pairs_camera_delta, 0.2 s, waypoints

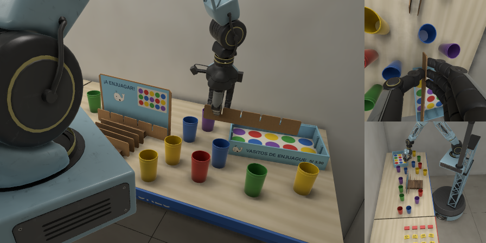R 124 -48 959, -1 75 66, 28 -63 72, 0, tips 0 -12 176, 30 9 178, 0 9 177, -30 10 177. Base. Camera 584, 5 -87 -49

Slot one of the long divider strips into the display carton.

position x=+51 y=-10 z=+29 rotation rx=-1.2 ry=-0.9 rz=-0.5 thumb thumb_x=+0 thumb_y=+10 thumb_z=-4 index index_x=+0 index_y=-4 index_z=-2 middle middle_x=+0 middle_y=-5 middle_z=-2 ring ring_x=+0 ring_y=-4 ring_z=-2 | base forward=+0 left=+0 turn_left=+0.0
